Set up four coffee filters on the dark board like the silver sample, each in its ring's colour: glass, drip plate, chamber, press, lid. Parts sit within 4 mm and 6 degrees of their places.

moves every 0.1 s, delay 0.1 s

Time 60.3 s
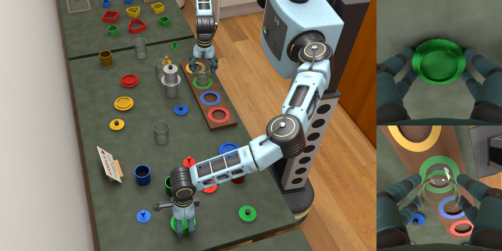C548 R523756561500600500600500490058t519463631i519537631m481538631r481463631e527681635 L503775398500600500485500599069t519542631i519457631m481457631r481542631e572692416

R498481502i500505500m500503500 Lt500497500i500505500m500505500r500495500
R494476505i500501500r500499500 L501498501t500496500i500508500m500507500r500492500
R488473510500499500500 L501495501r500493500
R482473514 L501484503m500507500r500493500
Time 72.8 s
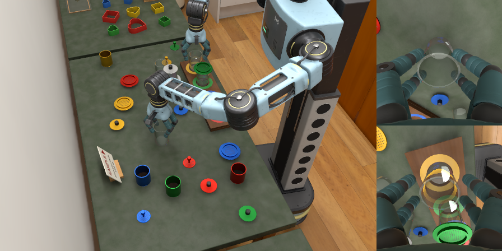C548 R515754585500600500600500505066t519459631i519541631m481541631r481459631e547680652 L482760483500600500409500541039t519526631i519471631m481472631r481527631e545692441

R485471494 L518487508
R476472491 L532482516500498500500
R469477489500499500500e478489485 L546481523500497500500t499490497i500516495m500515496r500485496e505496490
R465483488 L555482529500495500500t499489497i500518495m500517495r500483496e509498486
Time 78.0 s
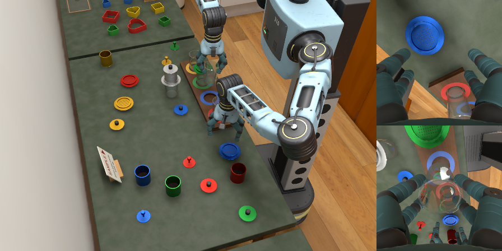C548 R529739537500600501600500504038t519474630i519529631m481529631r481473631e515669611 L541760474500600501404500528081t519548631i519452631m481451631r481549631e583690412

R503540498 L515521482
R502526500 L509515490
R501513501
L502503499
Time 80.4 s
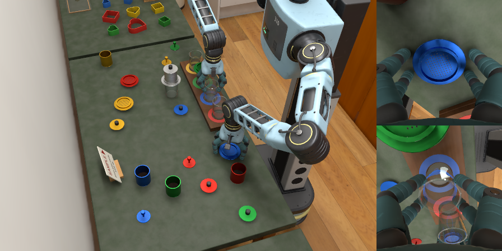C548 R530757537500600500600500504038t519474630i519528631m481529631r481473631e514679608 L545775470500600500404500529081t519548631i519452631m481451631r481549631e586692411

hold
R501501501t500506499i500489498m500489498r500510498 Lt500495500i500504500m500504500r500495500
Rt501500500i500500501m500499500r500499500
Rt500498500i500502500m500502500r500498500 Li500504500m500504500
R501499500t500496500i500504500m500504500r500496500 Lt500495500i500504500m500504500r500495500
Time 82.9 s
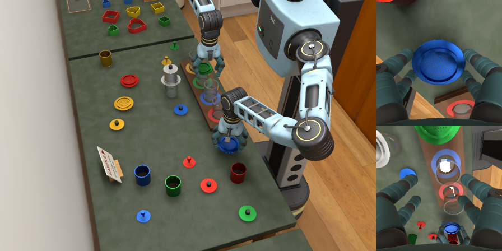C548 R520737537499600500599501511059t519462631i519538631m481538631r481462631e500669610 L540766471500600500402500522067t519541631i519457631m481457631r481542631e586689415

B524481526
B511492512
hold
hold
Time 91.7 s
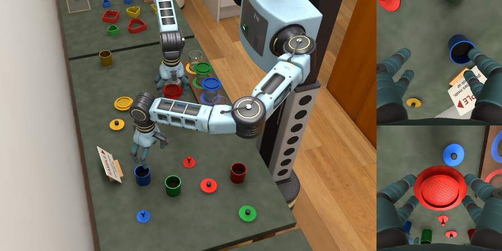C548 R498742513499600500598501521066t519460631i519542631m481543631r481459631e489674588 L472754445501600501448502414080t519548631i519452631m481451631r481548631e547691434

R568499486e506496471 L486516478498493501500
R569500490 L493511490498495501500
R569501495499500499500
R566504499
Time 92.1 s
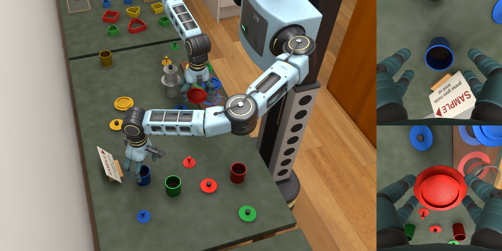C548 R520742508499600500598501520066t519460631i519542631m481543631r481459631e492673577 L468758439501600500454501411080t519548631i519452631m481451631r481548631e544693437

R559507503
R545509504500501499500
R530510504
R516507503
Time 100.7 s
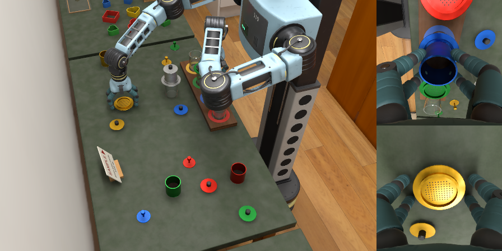C548 R441775532500600500598500521081t519451631i519549631m481549631r481452631e491694584 L530743536500600500408500461032t519523631i519474631m481474631r481524631e529692460

hold
R502499500
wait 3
Rt500505500i500495500m500495500r500505500 L501500500t500494498i500510497m500511497r500490497
Lt500499500i500499500m500499500r500499500
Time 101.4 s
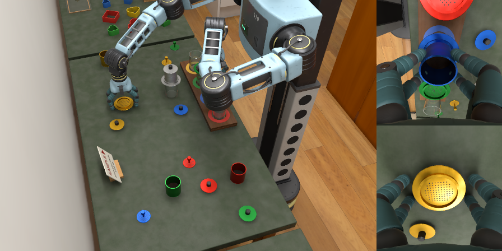C548 R441775532500600500598500521081t519451631i519549631m481549631r481452631e492694584 L530743536500600500408500461033t519523631i519474631m481474631r481524631e529692460

Rt500505500i500495500m500495500r500505500 Lt500502500i500498500m500498500r500502500
Rt500505500i500495500m500495500r500505500 L501499500t500504500i500496500m500496500r500504500
Rt500505500i500495500m500495500r500505500 L501494500t500510500i500492500m500492500r500510500
Rt500505500i500495500m500495500r500505500 L501490500t499510500i500491500m500491500r500511500
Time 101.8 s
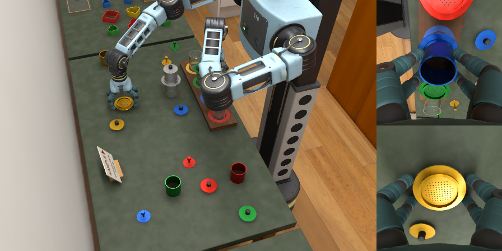C548 R441775532500600500598500521069t519458631i519544631m481544631r481457631e492694584 L530743536500600500408500461040t519527631i519471631m481470631r481527631e529692460

Rt500502500i500497500m500497500r500503500 L501487500t499506500i500495500m500496500r500507500
Rt500504500i500492500m500492500r500507500 L501486500i500499500r500502500
R501498500 L501482500m500501500
R501495500 L501479500
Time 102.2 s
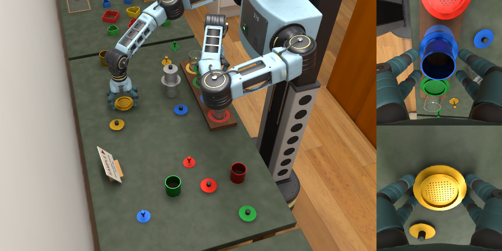C548 R441775532500600500598500521067t519459631i519543631m481543631r481459631e492694584 L530739536500600500408500461053t518534631i519465631m481464631r481535631e529690461

R501487500t500504500 L501477500
R502479501 L502477500
R501476501 L502483500
R502478500
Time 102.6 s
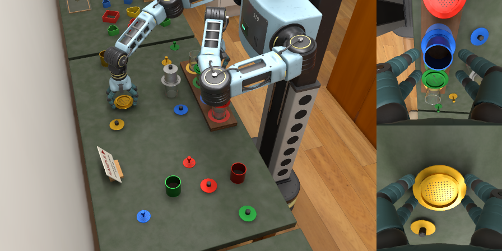C548 R441771532500600500598500521067t519459631i519542631m481542631r481459631e490691587 L530731536500600500408500461053t518534631i519465631m481465631r481535631e528687461

R501485500 L501497500
hold
hold
hold
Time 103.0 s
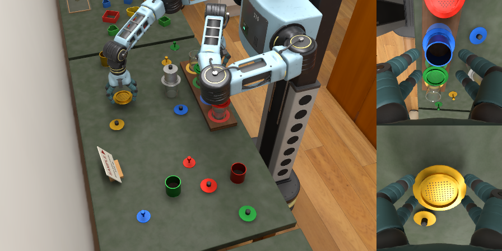C548 R441766532500600500598500521067t519459631i519542631m481542631r481459631e490689588 L530730536500600500408500461053t518534631i519465631m481465631r481535631e528687461

hold
B499497502
B496488509
R502499501 L501499501 B492475518
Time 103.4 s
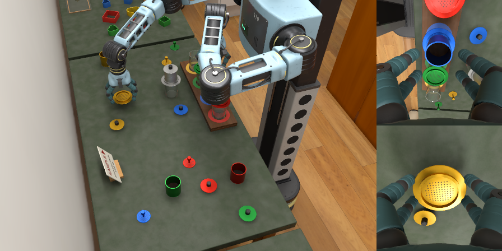C548 R441766532500600500598500522067t519459631i519542631m481542631r481459631e490689589 L530730537500600501408500460053t518534631i519465631m481465631r481535631e529686463

B488463527
B485453534
B483445539
B482441541
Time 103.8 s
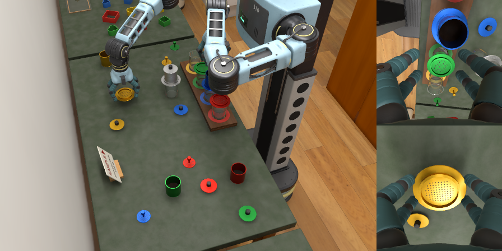C548 R444766538500600500595500531067t519459631i519542631m481542631r481459631e486689599 L531730552500600500412500452053t518534631i519465631m481465631r481535631e537686478

B482441542
B483444540
B484450536
B487459530
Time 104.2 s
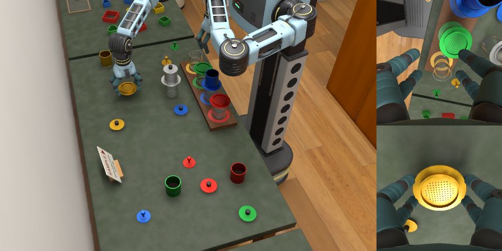C548 R445766547500600500591500542067t519459631i519542631m481542631r481459631e480689611 L530730571500600500419500441053t518534631i519465631m481465631r481535631e545686497

B491470522
B495483513
hold
hold
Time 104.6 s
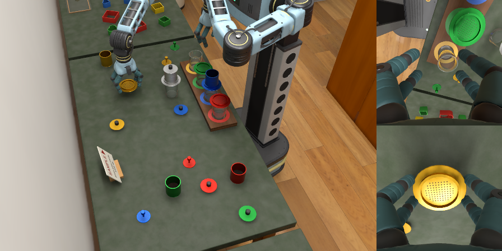C548 R445766549500600500589500546067t519459631i519542631m481542631r481459631e477689615 L529730577500600500422500438053t518534631i519465631m481465631r481535631e548686503

hold
hold
hold
hold
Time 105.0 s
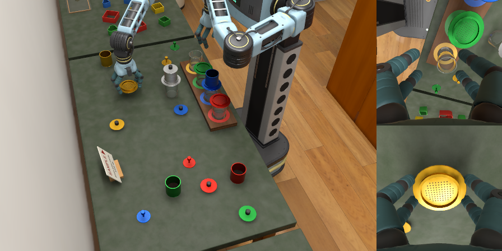C548 R445766548500600500589500546067t519459631i519542631m481542631r481459631e477689615 L529730576500600500422500438053t518534631i519465631m481465631r481535631e547686504

hold
hold
R506494504 L503495489t500504500i500497500m500497500r500503500e507491489
R511489509 L505491477e516484477
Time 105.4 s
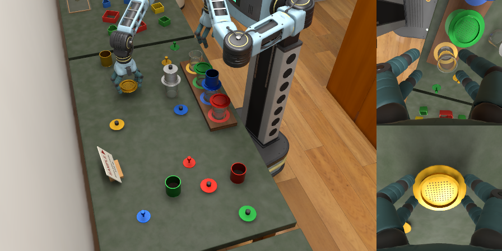C548 R445766549500600500589500546067t519459631i519542631m481542631r481459631e477689616 L529729576500600500422500438054t518535631i519465631m481464631r481535631e548686503

R518485516 L508493458r500503500e531485463
R525484521 L510498443
R531484524 L512504433
R533484525 L513508429
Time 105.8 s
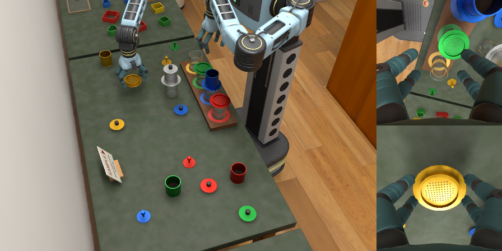C548 R452761555499600499589501546067t519459631i519542631m481542631r481459631e472685626 L531728559499600501422500438059t518538631i519462631m481462631r481537631e561683489

R535485525 L513510428
R536485524 L512511428
R536486523 L512513428
R536487522 L513514428
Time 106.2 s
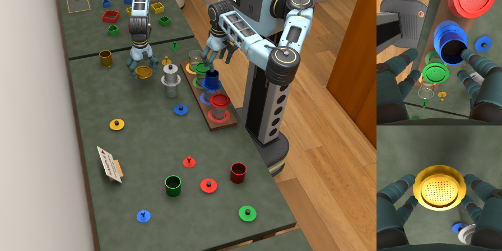C548 R463756562499600499589501546067t519459631i519542631m481542631r481459631e470681637 L535732536499600501422500438060t518538631i519462631m481462631r481538631e585684477

R537488521 L513514428
R538488521 L512514428
R538488520 L512515428
R539488519 L512515428
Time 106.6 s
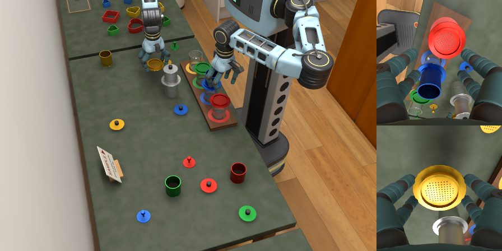C548 R475752569499600499589501546067t519459631i519542631m481542631r481459631e470679644 L539737512500600501422501438060t518538631i519462631m481462631r481538631e607683475

R539488518e500493511 L513516428
R539488517e501492507 L513516428
R540489516 L513517428499499500500
R541490515 L512517428
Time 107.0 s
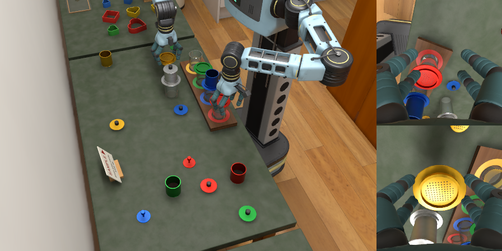C548 R488749575499600499589501546067t519459631i519542631m481542631r481459631e470676647 L543742488500600501422501438060t518538631i519462631m481462631r481538631e619683477

R541489514 L512517428
R541490513 L512518428
R541491512 L512519429
R542493511 L512520430
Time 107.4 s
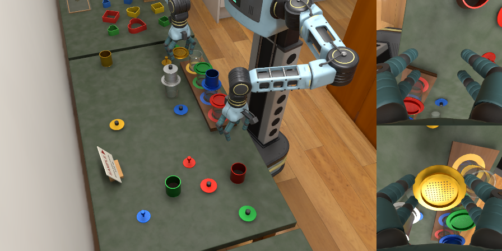C548 R502745579499600500589501546067t519459631i519542631m481542631r481459631e470675647 L547748465500600502422501437060t518538631i519462631m481462631r481538631e622683478

R542495510 L511521435e487504497
R541498509 L510521443e485505497
R532503506 L507520459e485505497
R522506504 L505517473e489504498
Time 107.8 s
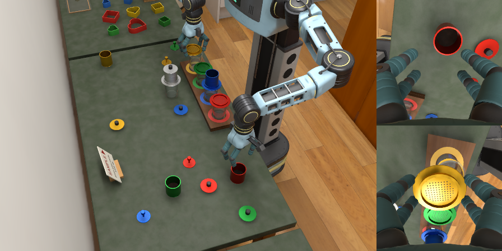C548 R515745581499600500589501546067t519459631i519542631m481542631r481459631e470675641 L550755445500600502422501437060t518538631i519462631m481462631r481538631e618685477

R512505503 L503511487
hold
R502501502
hold
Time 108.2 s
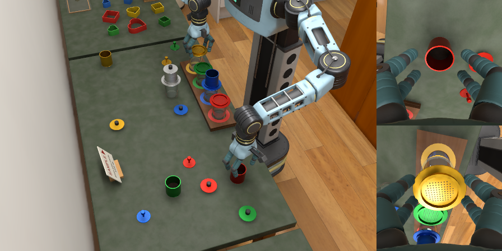C548 R518746582500600500589500546067t519459631i519542631m481542631r481459631e470676640 L550758441500600501422500437060t518538631i519462631m481462631r481538631e616685477

R500500501
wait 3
R499500502 L499499502
hold
hold
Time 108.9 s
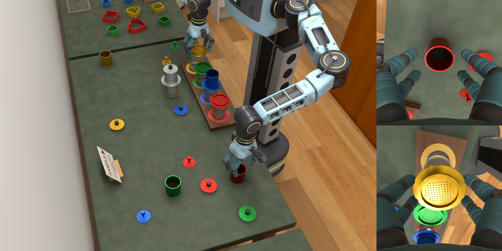C548 R517746582500600500589500546067t519459631i519542631m481542631r481459631e470676640 L550758441500600501422500437060t518538631i519462631m481462631r481538631e616685477

hold
R500500501
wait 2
R496502507 L500510502t500495500i500505500m500505500r500495500
R492505512 L500520503
R492508512 L500524503t500495500i500505500m500505500r500495500
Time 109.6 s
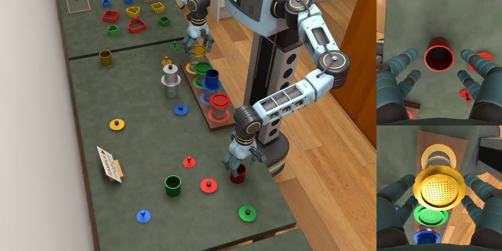C548 R517747582500600500589500546067t519459631i519542631m481542631r481459631e470676642 L550760441500600501422500437055t518536631i519464631m481464631r481536631e615686477

R496510508 L500521503t500495500i500505500m500505500r500495500
R499512504 L500514501t500495500i500505500m500505500r500495500
R500513502 L501509501t500495500i500505500m500505500r500495500
R501511501 Lt500495500i500505500m500505500r500495500
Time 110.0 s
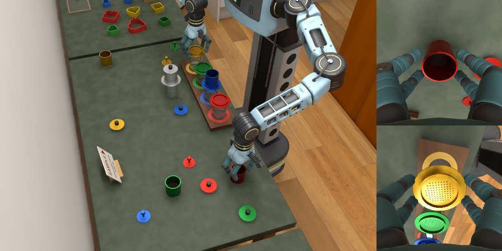C548 R515750585500600500589500546067t519459631i519542631m481542631r481459631e470678644 L550767442500600501422500437044t518530631i519470631m481470631r481530631e614688477

R501508502 L500501501t500495500i500505500m500505500r500495500
Lt500495500i500505500m500505500r500495500
Lt500499500i500501500m500501500r500499500
R500500501 Lt500497499i500506498m500507498r500494498
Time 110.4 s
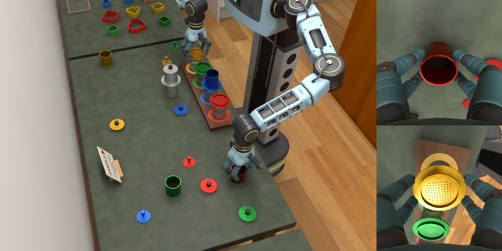C548 R515753585500600500589500546067t519459631i519542631m481542631r481459631e470679644 L550767442500600501422500437036t518526631i519473632m481472632r481526631e614688477

Lt500496499i500508498m500508498r500493498
Li500507498
hold
Rt500502500i500497500m500497500r500503500 L500497505t500493498i500511497m500512497r500489497
R500501501t500501500i500500499m500499500r500501500 L499494510t500488497i500518495m500519495r500482495
Rt500498500i500502500m500502500r500498500 L498489518t500487496i500519494m500520494r500480494
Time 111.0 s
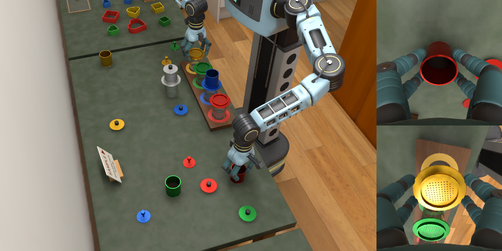C548 R515753585500600500589500546068t519459631i519543631m481543631r481458631e470679644 L550767443500600500422500437034t519525631i519475631m481474631r481525631e614688477

R500500501t500495500i500504500m500504500r500496500 L496484525500501500500i500519494
R501496502t500493500i500506500m500506500r500493500 L495481531
R501492502i500504500m500504500r500495500 L495480533500502500500
R497485502 L495480534
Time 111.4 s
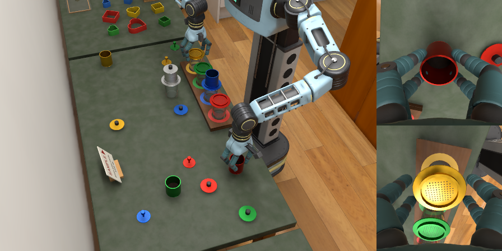C548 R515752585500600500589500546079t519453631i519548631m481548631r481453631e470679644 L548762451500600500422500438033t519524630i519475631m481474631r481525631e618686477

R491478502500499500500 L495480534
R478475504 L494480534500501500500
R460477507500497500500 L494480534500502500500
R446483509500496500500 L494480534
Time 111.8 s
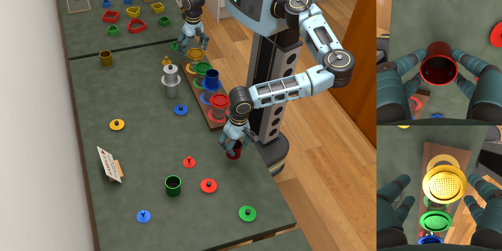C548 R509745585500600500588500547080t519452631i519548631m481548631r481452631e470675650 L546755462499600500421499439033t519524630i519475631m481474631r481525631e620684477

R437489511500496500500e508492539 L494480535501502500500
R434494511500495500500 L495480535
R433498511500495501500 L495481534501502500500
R433500511500495501500 L495481534
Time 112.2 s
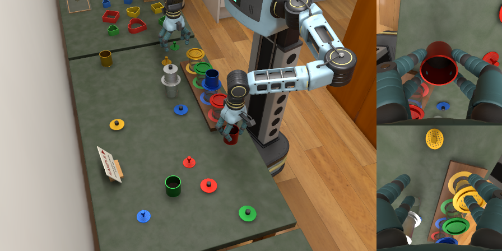C548 R487742588501600500585499552080t519452631i519548631m481548631r481452631e473674663 L544749474499600500419499441033t519524630i519475631m481474631r481525631e620683477

R433502511500496501500 L495481534
R432504511500496501500 L494481535500502499500
R432506511500496502500 L494481535
R432507511500495502500 L494482534
